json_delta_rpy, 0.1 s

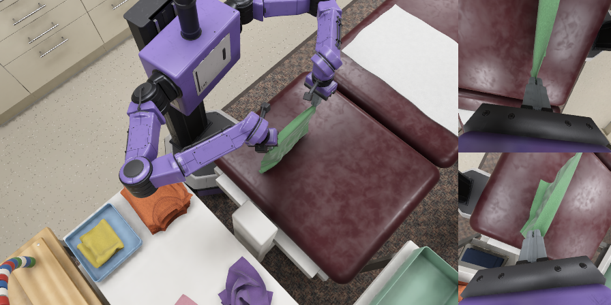R 442 -107 978, 12 33 -94, 84 47 27, 2. L 483 128 979, 7 -1 -100, -98 17 -7, 2. Base. Camera 654 -547 2024, -26 30 -92, 80 60 -4

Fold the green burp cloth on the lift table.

{"right": {"position": {"x": 11.0, "y": -2.3, "z": -11.1}, "rotation": {"roll": -0.1, "pitch": -0.5, "yaw": 0.0}, "grip": 0.00}, "left": {"position": {"x": 10.6, "y": -1.7, "z": -11.3}, "rotation": {"roll": -0.4, "pitch": -1.2, "yaw": 0.0}, "grip": 0.00}}
